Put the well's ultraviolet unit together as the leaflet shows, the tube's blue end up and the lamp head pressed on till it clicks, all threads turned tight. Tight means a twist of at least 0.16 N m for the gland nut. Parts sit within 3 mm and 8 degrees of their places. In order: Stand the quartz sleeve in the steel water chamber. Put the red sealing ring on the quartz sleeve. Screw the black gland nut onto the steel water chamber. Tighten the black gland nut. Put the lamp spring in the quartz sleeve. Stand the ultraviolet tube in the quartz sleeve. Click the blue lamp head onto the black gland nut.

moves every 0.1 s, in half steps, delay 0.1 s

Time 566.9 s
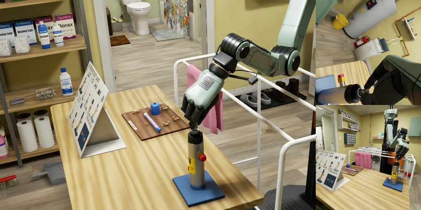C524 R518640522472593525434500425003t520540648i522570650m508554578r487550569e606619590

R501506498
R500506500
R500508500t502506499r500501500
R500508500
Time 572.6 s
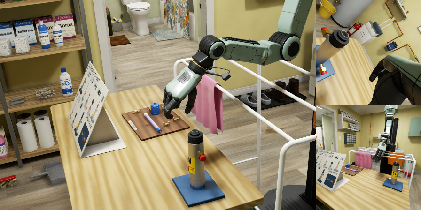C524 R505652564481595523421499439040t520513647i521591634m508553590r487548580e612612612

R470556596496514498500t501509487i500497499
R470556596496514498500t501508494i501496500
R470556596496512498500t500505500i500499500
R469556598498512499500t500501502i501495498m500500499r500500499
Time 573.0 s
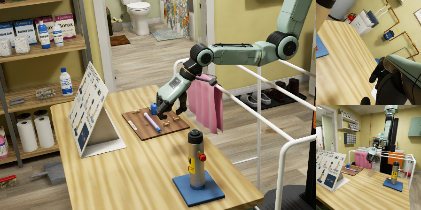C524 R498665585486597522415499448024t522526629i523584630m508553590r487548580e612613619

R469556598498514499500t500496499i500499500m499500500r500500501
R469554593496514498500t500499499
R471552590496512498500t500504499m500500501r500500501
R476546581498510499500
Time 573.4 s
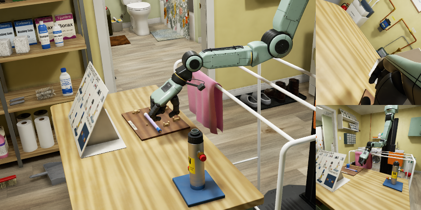C524 R491677606490597520410500457023t522525629i523581630m507553589r487548580e607612624

R480536568498510499500i500499500
R485528550498508499500t501506498i501492498m500500498r500500497
R488520534500504500500t500501500i500499500m500499500r500500499
R495510517t500501500
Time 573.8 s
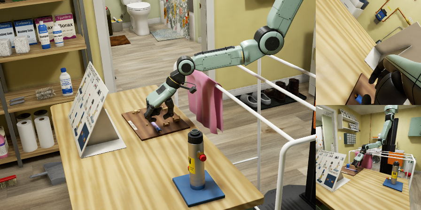C524 R487686622493598518407500464016t522531628i523579630m508553589r487548579e601609628

Rt500499501i499504501m500500501r500500501
hold
hold
hold
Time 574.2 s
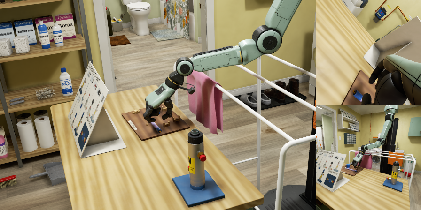C524 R486688624493598519407500464015t522532629i523581630m508552590r487548579e600609629

R497514501
R497528503
R498538504500502500500
R498542506
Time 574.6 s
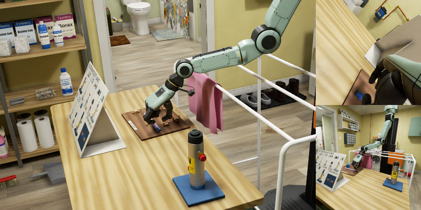C524 R486691624493598519407500464016t522532629i523581630m508552590r487548579e598608629

R498540504
R499534502
R501528503
R501520503
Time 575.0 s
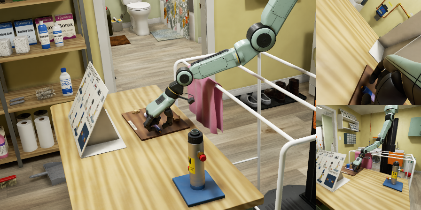C524 R485700625493598519406500465016t522532629i523581630m508552590r487548579e594606629

R502512501
hold
hold
Rt500502500i500499501
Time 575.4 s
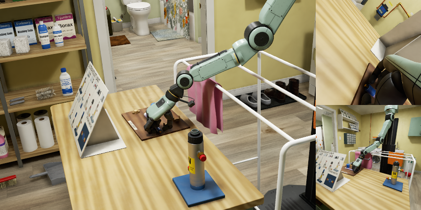C524 R485702626493598519406500465016t522532629i523581630m508552590r487548579e592605629

Rt500505500i501496501
Ri501495501
Ri501495500
Ri500495500
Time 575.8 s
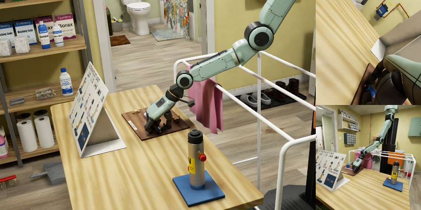C524 R485702625493598519406500465009t522536629i524576631m508552590r487548579e592605629

Rt500501500i500495500
Rt500502499i500495500
Rt500503499i501495500
Rt500499500i500500501
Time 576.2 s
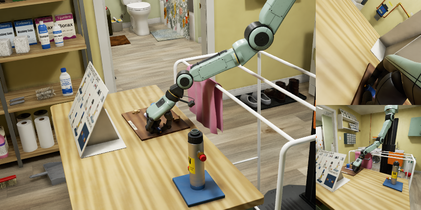C524 R485702625493598519406500465005t522538629i524571630m508552590r487548579e592605629

Rt501506497i501494497m500500498r500500499
Rt501513493i502488493m500499496r500500496
Rt502518491i503484490
R499496502498500499500m500500496r500500496
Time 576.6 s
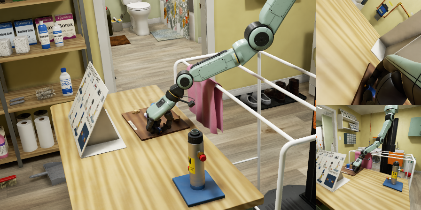C524 R486702626493598519406500465002t522539627i525569629m508552587r487548577e592605629

R498478504489500495500t502518492i501483491m500500496r500500497
R495456507477500492500t503515494i497485492m500500496r500500497
R493432512466500488500t503517493i498484491m500500496r500501497
R493412517457500484500t504517492i500483490m500500496r500501497
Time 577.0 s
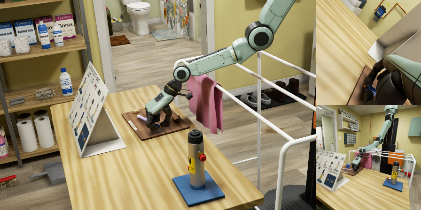C524 R485696626497600507406500465001t521541627i526569630m508552582r487549573e593605631

R489394521455498483500m500500496r500501497
R488384523457498484500m500501497r500501497
R492380514461500485500
R499382497463500484500t504517492m500502498r500502498
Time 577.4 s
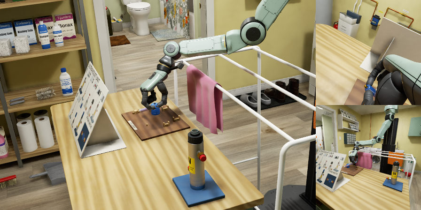C524 R484672629509597476406499465001t522541628i527569630m508553577r487550569e589602640

R508394465469500487500
R517408435474500489500
R527420416476500490500
R527422411476500490500
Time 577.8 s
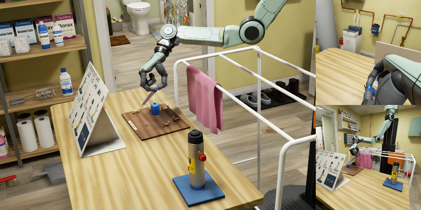C524 R487650619516588456406500465002t522540628i527569630m508554576r487552567e588601641

R527426410475500492500
R526428409475500492500
R528434408476500490500
R529434406475500492500
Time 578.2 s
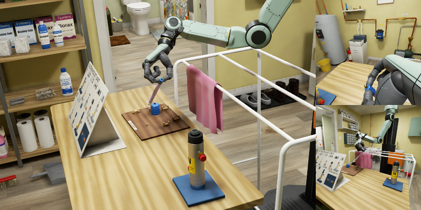C524 R494634598521578441406500466002t522540628i527569630m508554576r487552567e592605636

R530436404475500492500
R531440402475500492500
R531442402475502492500
R531444402476502490500
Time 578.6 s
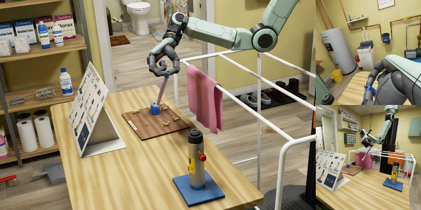C524 R501619576525565428406500466002t522540628i527569630m508554576r487552567e596607630

R529446401475500492500
R531450400475500492500t505517492i502482489
R532454398473502491500
R532456398473502491500
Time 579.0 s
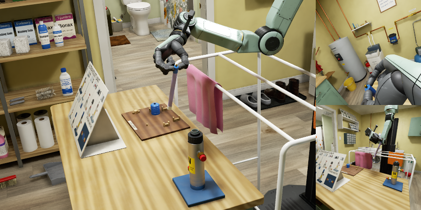C524 R508607553529549418406501467002t523540628i524569630m508554576r487552567e600608624

R532460398473500491500i504483489
R531466400474502494500
R527474410477502492500
R524482423481502494500
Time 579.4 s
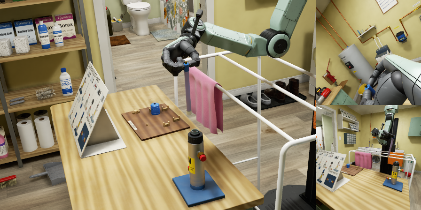C524 R515598530531531410405501467003t524540628i524569630m508554576r487552567e604610618

R515500450486502496500
R507516473493502497500
R502512490t502516493i503485491
R500504500t501512496i502488494m500500499r499500499
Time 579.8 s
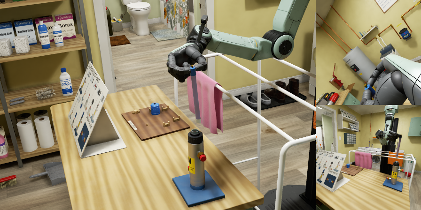C524 R518598520531522408405501468003t524540628i524569630m508554576r487552567e606610615

R499500502499500502500t501507498i501492496
R500500500
Ri501493496
Rm500500501r500500501
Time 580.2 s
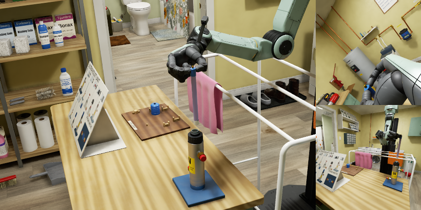C524 R518598520531522407405500468004t524539629i525569630m508554575r486552566e606610615

hold
hold
R502500501
hold
hold
